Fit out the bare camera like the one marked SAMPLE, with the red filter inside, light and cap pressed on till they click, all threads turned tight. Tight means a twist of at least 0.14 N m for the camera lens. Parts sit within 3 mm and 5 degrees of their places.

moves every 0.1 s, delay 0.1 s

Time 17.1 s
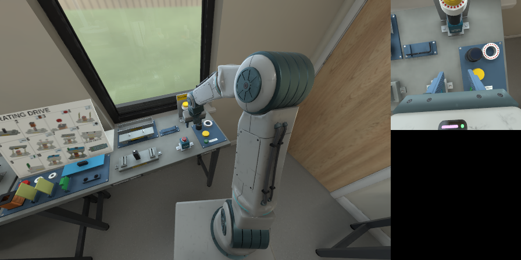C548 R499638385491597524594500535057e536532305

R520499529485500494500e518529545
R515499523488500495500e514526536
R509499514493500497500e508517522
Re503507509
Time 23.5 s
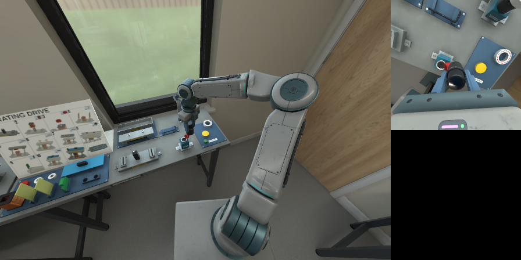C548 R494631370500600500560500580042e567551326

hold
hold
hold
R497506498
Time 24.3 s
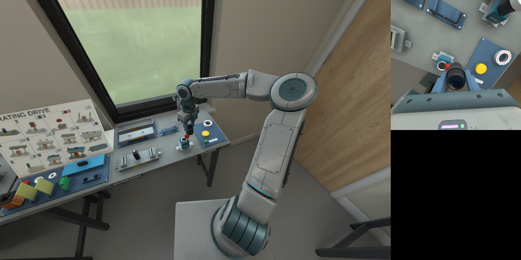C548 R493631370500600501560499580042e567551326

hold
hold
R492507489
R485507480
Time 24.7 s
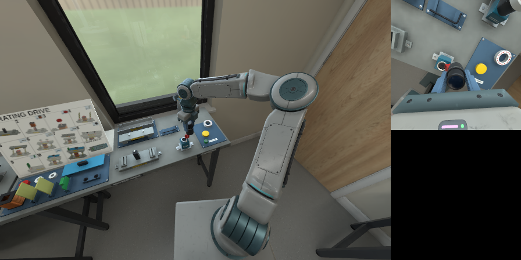C548 R494631370500600501560499580042e567551326

R482510476
R488512482
R493510489
R497510495
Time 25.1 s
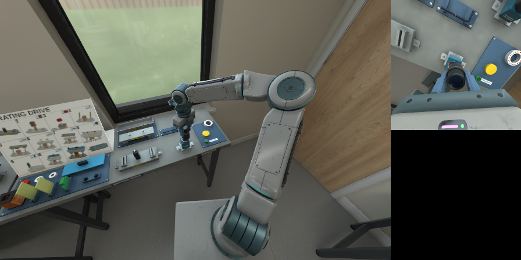C548 R488633362500600500560500580042e564550325

R500512499
R501510500
R500510501
R499509501
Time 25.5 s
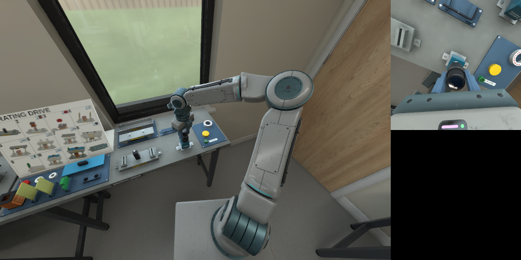C548 R487636361500600501560500580042e563550327

hold
hold
R503497507
R508487513
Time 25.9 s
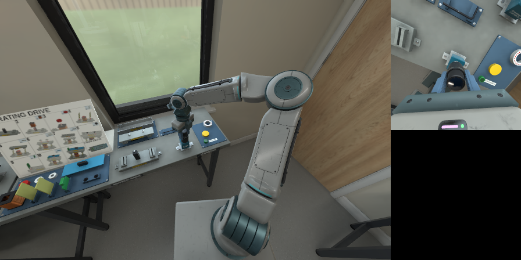C548 R487636361500600500560500580042e563550327

R514485520
R520492523
R513499517
hold
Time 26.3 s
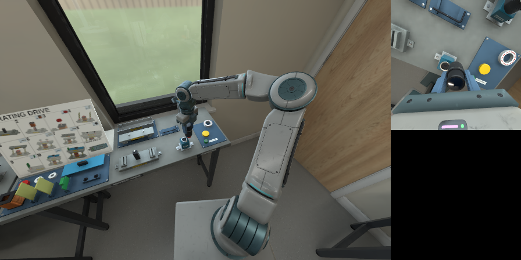C548 R493632369500600500560500580042e567551326

R501499500
hold
hold
R500499500
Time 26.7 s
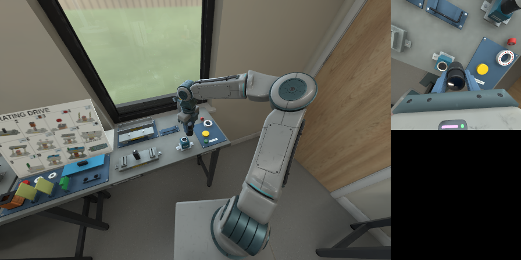C548 R494632370500600500560500580042e567551326

hold
hold
hold
hold
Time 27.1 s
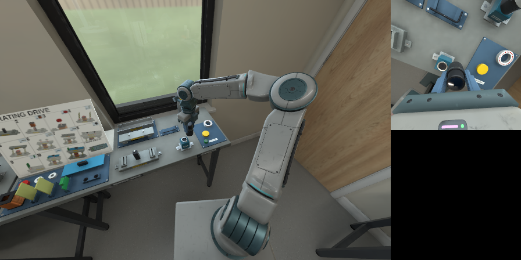C548 R494632370500600500560500580042e567551326

R491500491
R483501483
R480502479
R484504482
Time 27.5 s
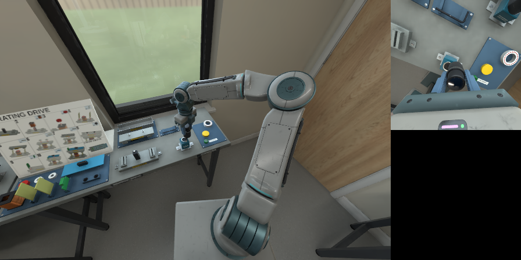C548 R489633365500600500560500580042e565550326

R491508489
R495511495
R499512499
R500510500
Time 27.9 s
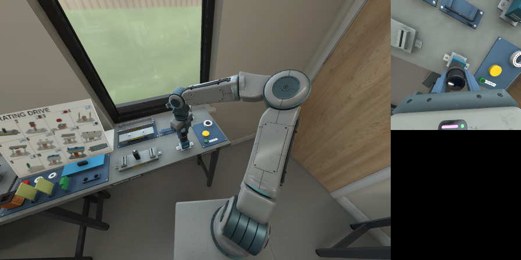C548 R486636361500600500560500580042e562550327

R501509500
hold
hold
R502507501
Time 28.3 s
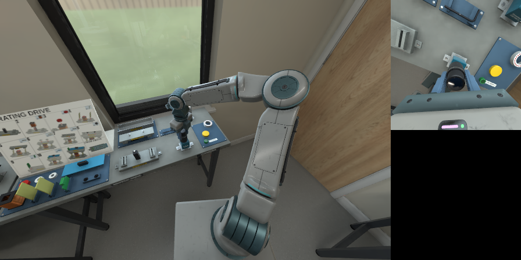C548 R485636362500600501560499580042e562550327

R506496506
R512486512e510502498
R519484519
R522491522
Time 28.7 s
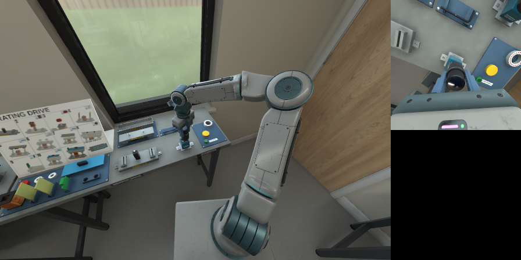C548 R489633364500600500560500580042e564550326

R515499516
R506500506
hold
R500499500
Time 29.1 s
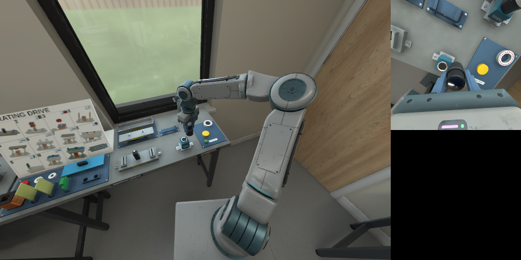C548 R494632370500600500560500580042e568552327

R501500502500501500500
R505501510500507500500
R509502519500513500500
R512503525500517500500
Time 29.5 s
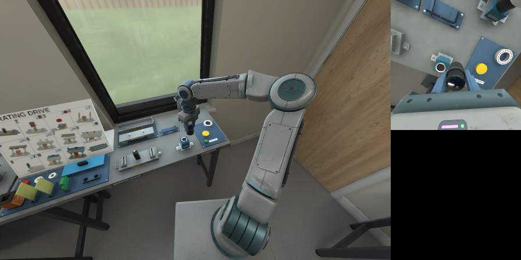C548 R495633372500600500565500576042e567552327

R513503527501519500500
R514503528501520500500
R515503528500520500500
R515504528500520500500
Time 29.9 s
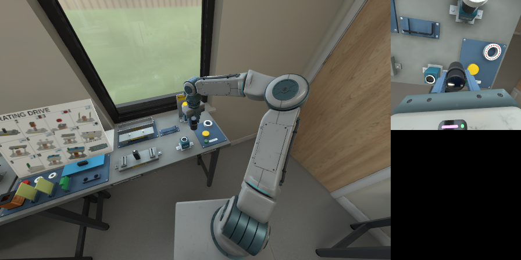C548 R500634384500600500583500556042e566553329

R514506528501520500500
R513513528501519500500
R513521526501518500500
R509531517500512500500
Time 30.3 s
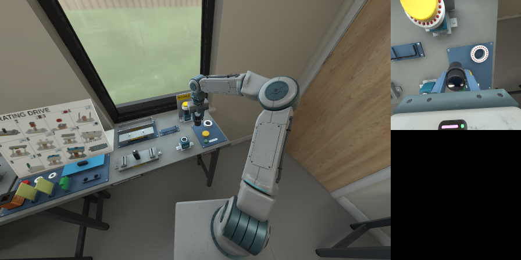C548 R505639395500600500595500531042e565557333

R504535507
R500528501e503514510
R500516500
R501507500
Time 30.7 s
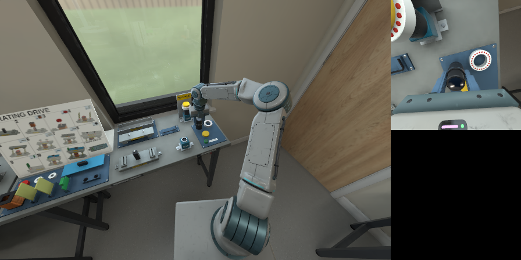C548 R507651398500600500597500523042e565563338

hold
R500502500
hold
R500502500500500500515
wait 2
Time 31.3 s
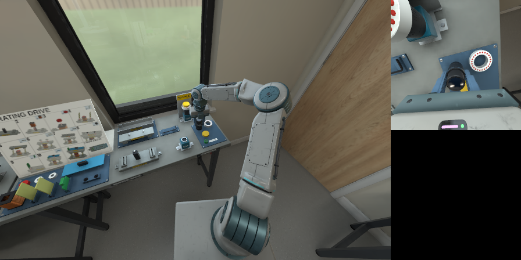C548 R507651398500600500597500523042e565564338

hold
hold
hold
R500497499
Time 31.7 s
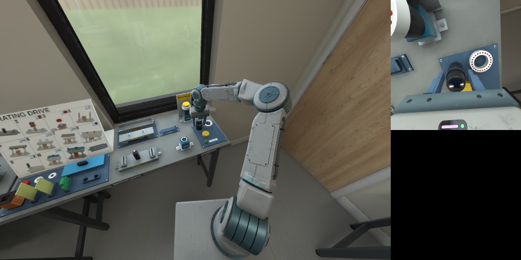C548 R507652398500600500597500523057e565564338

R500483499
R501468499501501500500
R509460498504502501500
R520462497508504501483
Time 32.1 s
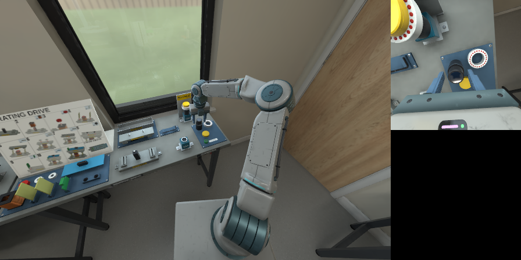C548 R507643398500600501597500523057e565561336

R532473496513507502500
R539484495517509502500
R543492494518509502500
R543493493519509502500e514473450
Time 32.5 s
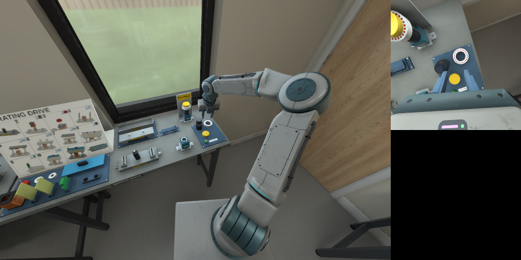C548 R521634397498598521599499512040e572549321

R543493493519509501500
R544493493518509500500
R543493494518509500500
R543493494518509499500
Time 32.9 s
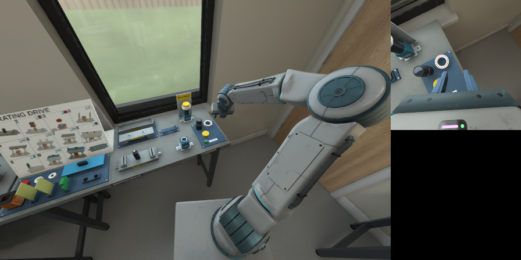C548 R538631394501589546600500499040e574538301

R539493493516508499500
R530493494513506498500
R517496497508503499500
hold
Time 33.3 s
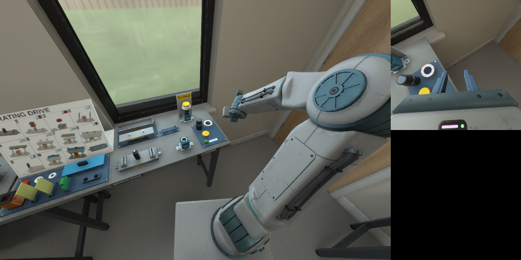C548 R553628392507577563599500489040e562528288

R501500500
hold
hold
B500500495
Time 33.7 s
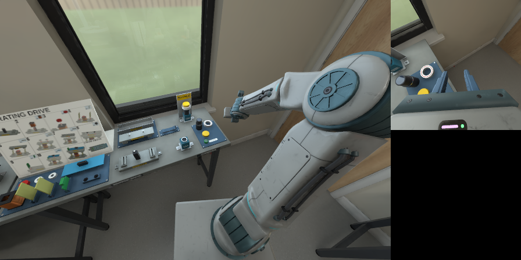C548 R553628392507576564599500489040e559528287

B500500487
B500500476
R501500500 B500500465
B500500456
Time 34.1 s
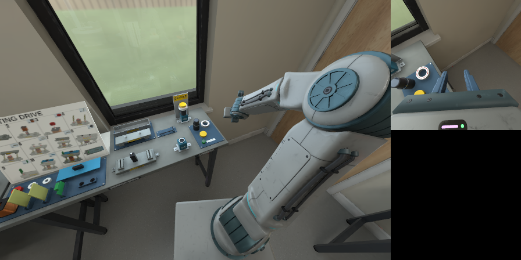C548 R553628392508576564599500489040e559528287

R501500500 B500500448
R501500500 B500500441
R501500500 B500500434
R501500500 B500500428
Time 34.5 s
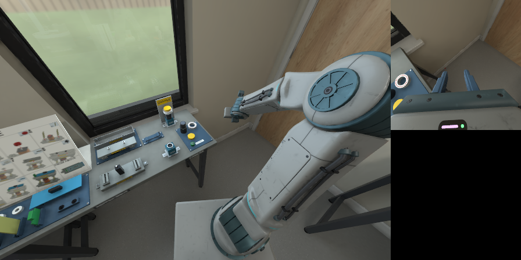C548 R554628392508576564599500489040e558528287

B500500422
B500500418
B500500415
B500500413
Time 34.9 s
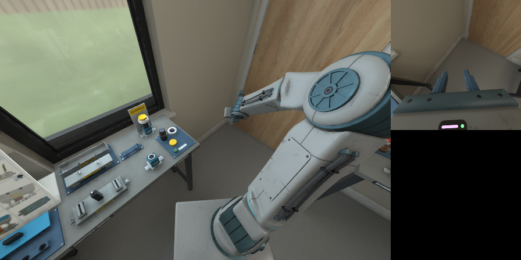C548 R554628392507576564599500489040e558528287

B500500412
R501500500500501500500 B500500413
B500500415
R500500500500500500500 B500500417
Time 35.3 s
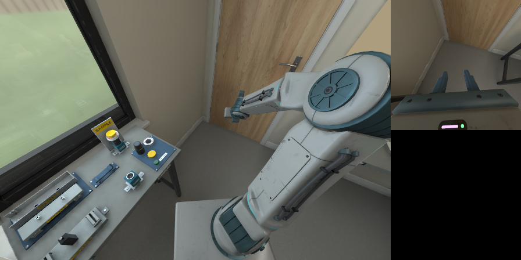C548 R554628392508577564599500488040e558528287

B500500421
B500500426
B500500433
B500500440
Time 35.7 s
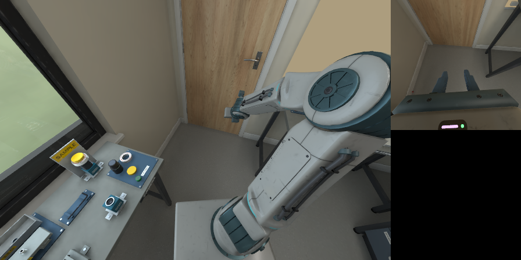C548 R554628392508577564599500488040e558528287

R499499500 B500500448
B500500457
B500500466
R499500500 B500500476
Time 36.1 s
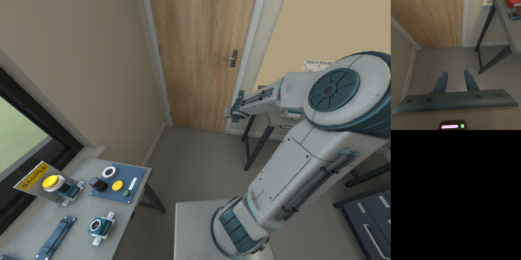C548 R554628392508577564599500488040e559528287

B500500485
B501500495
B507500500
B516500501
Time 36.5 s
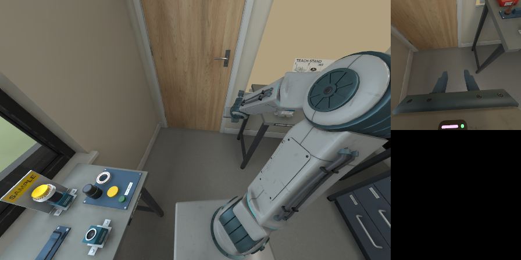C548 R554628392508576564599500488040e559528287

R499501501 B527500501
B536500500
B545500500
B553500500
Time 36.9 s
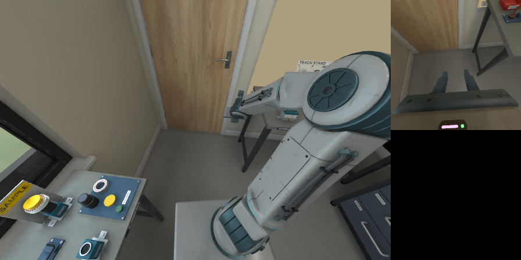C548 R553628392508576564599500488040e559527284

B560500500
B565500500
B569500500
B572500501
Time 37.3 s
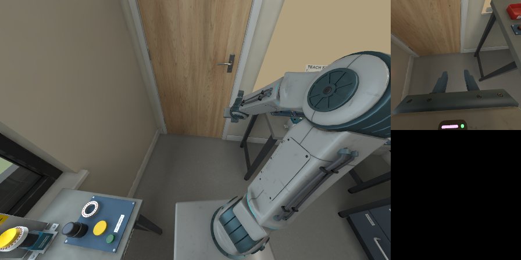C548 R553628392508576564599500488040e559527283

B573500501
B573500501
B570500500
B566500500
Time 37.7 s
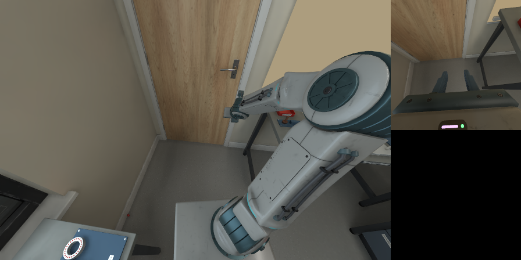C548 R553628392508577564599500488040e559528283

B561500500
B555500501
B547500501
B538500500
